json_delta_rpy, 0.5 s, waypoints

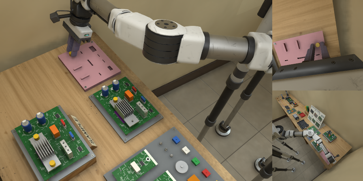R 586 -587 21, 34 -1 -94, -4 -100 0, 21. Base. Camera 902 83 758, -42 -42 -80, -77 64 7

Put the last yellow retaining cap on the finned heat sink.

{"arm": {"position": {"x": 0.1, "y": -0.3, "z": -4.5}, "rotation": {"roll": -0.1, "pitch": 0.0, "yaw": 0.0}, "grip": 0.00}, "base": {"forward": 0.0, "left": 0.1, "turn_left": 0.0}}
